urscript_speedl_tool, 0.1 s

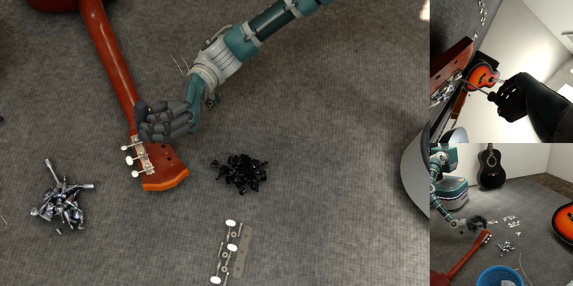R -62 841 466, -93 2 -37, 36 -20 -91, 19, tips 4 28 123, 22 60 125, 3 63 126, -13 64 123, -27 63 109. Camera 1004, 7 88 46, 100 -8 0

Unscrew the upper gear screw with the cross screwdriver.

speedl(in_tool([0.010, 0.011, 0.002, 1.08, 0.03, 0.03]), a=5)
rq_move(246)
set_thumb([0.000, 0.000, 0.000])
set_index([0.000, 0.000, 0.000])
set_middle([0.000, 0.000, 0.000])
set_ring([0.000, 0.000, 0.000])
set_little([0.000, 0.000, 0.000])
